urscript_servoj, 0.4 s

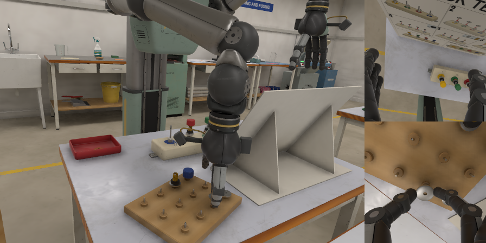R joints 86 22 -117 37 -68 20 -25, 684 -338 53, 0 1 -100, -70 71 0, 23, tips 0 -22 145, 23 104 128, 0 19 147, -23 104 128. L joints 124 8 -126 74 -70 40 -119, 620 94 312, 0 0 -100, 0 -100 0, 126, tips 0 76 145, 23 -74 147, 0 -74 147, -23 -74 147. Torso joints 787. Base. Camera 982 -713 357, -71 63 -30, 65 76 7
servoj([1.5062, 0.3886, -2.0491, 0.6542, -1.1891, 0.3549, -0.4297]) # right
rq_move(208) # right
set_thumb([0.000, -0.022, 0.145]) # right
set_index([0.023, 0.104, 0.128]) # right
set_middle([0.000, 0.019, 0.147]) # right
set_ring([-0.023, 0.104, 0.128]) # right
servoj([2.1575, 0.1470, -2.2048, 1.2859, -1.2277, 0.6998, -2.0689]) # left
rq_move(0) # left
set_thumb([0.000, 0.076, 0.145]) # left
set_index([0.023, -0.074, 0.147]) # left
set_middle([0.000, -0.074, 0.147]) # left
set_ring([-0.023, -0.074, 0.147]) # left
set_torso([0.787])
set_base([0.000, 0.000, 0.0000])

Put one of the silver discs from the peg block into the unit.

servoj([1.5385, 0.4473, -2.0078, 0.7708, -1.2154, 0.2991, -0.3908]) # right
rq_move(238) # right
set_thumb([0.000, -0.017, 0.144]) # right
set_index([0.023, 0.104, 0.129]) # right
set_middle([0.000, 0.013, 0.145]) # right
set_ring([-0.023, 0.104, 0.129]) # right
servoj([2.1586, 0.1480, -2.2034, 1.2888, -1.2280, 0.6985, -2.0670]) # left
set_base([0.000, 0.000, 0.0002])
